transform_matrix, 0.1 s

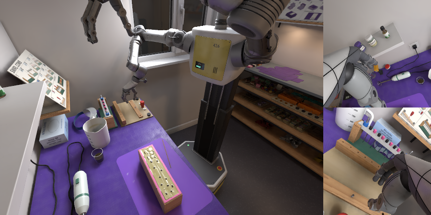R 433 -410 81, 0 0 -100, 97 -25 0, 41, tips 14 21 134, 25 79 135, 7 79 135, -11 44 71. L 675 -6 606, 0 0 -100, -100 0 0, 104, tips 9 10 133, 25 -112 135, 6 -113 135, -11 -113 131. Base. Camera 893 461 687, -54 -61 -58, -74 67 -1
right matrix: 0.253 0.968 0.001 0.433 0.968 -0.253 0.000 -0.410 0.000 0.001 -1.000 0.081; gripper: 0.041; thumb: 0.014 0.021 0.134; index: 0.025 0.079 0.135; middle: 0.007 0.079 0.135; ring: -0.011 0.044 0.071
left matrix: 0.000 -1.000 -0.003 0.675 -1.000 0.000 0.002 -0.006 -0.002 0.003 -1.000 0.606; gripper: 0.104; thumb: 0.009 0.010 0.133; index: 0.025 -0.112 0.135; middle: 0.006 -0.113 0.135; ring: -0.011 -0.113 0.131
base: 0.000 0.000 0.000

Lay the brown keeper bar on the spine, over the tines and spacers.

right matrix: 0.241 0.971 -0.002 0.417 0.971 -0.241 0.001 -0.403 0.000 -0.002 -1.000 0.051; gripper: 0.036; thumb: 0.014 0.024 0.133; index: 0.025 0.078 0.135; middle: 0.007 0.077 0.135; ring: -0.011 0.043 0.071
left matrix: 0.000 -1.000 -0.002 0.675 -1.000 0.000 0.002 -0.006 -0.002 0.002 -1.000 0.606
